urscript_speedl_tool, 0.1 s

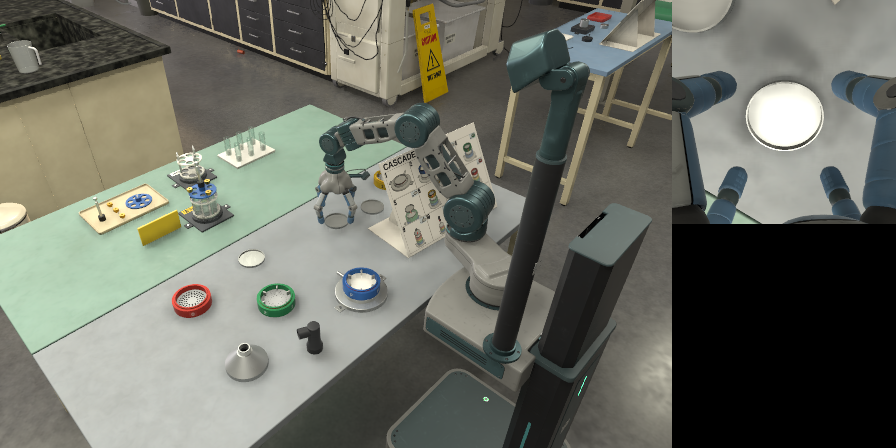R -23 1017 1409, 0 100 0, -71 0 -70, 111, tips 0 -65 157, 65 0 158, 0 65 158, -66 0 158. Base. Camera 1063, -1 61 80, 100 2 0

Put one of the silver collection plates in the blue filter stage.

speedl(in_tool([0.009, -0.005, 0.051, 0.00, 0.00, 0.00]), a=5)
rq_move(113)
set_thumb([0.000, 0.019, 0.001])
set_index([-0.015, 0.000, 0.000])
set_middle([0.000, 0.000, 0.000])
set_ring([0.012, 0.000, 0.001])
set_base([0.000, 0.000, 0.00])
